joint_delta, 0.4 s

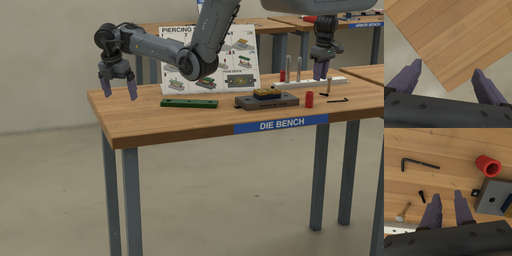R joints 44 77 -71 103 -61 -19 107, 381 -458 102, 10 -3 -99, -5 100 -3, 26. L joints 25 -2 14 79 36 -102 71, 559 317 116, 11 -22 -97, -88 -48 1, 94. Torso joints 610. Base. Camera -956 1050 566, 78 -53 -32, -56 -83 -1

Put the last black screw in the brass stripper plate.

R425574484506728480509500 B500500500
